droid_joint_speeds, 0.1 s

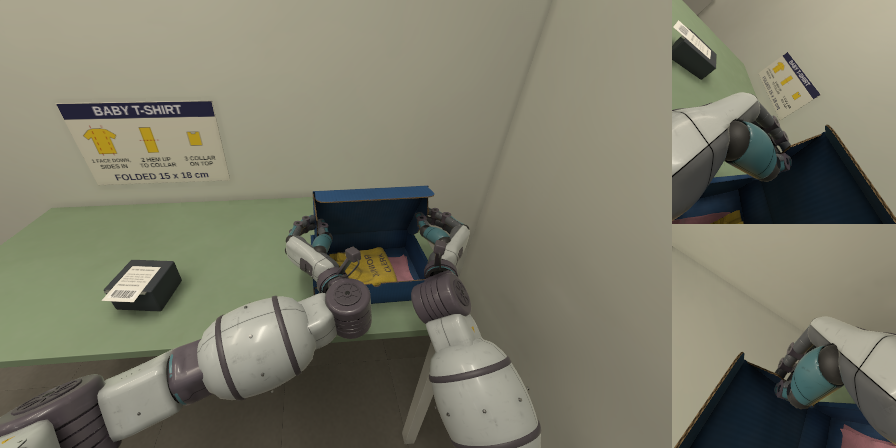R joints 39 12 -6 113 -38 -44 134, 826 -289 975, 96 27 1, 27 -96 0, 1, tips 21 46 153, 30 67 154, 5 67 154. L joints 78 21 -74 103 142 95 -7, 823 -13 970, 96 -28 0, -28 -96 0, 1, tips 20 -52 152, 30 -73 154, 6 -74 154. Torso joints 412. Base. Head -5 35. Camera 232 -8 1381, 82 -7 -57, -9 -100 0

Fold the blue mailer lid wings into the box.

[-0.01, 0.00, 0.01, 0.01, 0.00, 0.01, 0.00, 1.00, 0.000, 0.000, 0.000, 0.000, 0.000, 0.000, 0.000, 0.000, 0.000, -0.01, 0.01, 0.00, 0.01, -0.01, 0.00, 0.01, 1.00, 0.000, 0.000, 0.000, 0.000, 0.000, 0.000, 0.000, 0.000, 0.000, 0.000, 0.000, 0.000, 0.00, 0.00, 0.00]
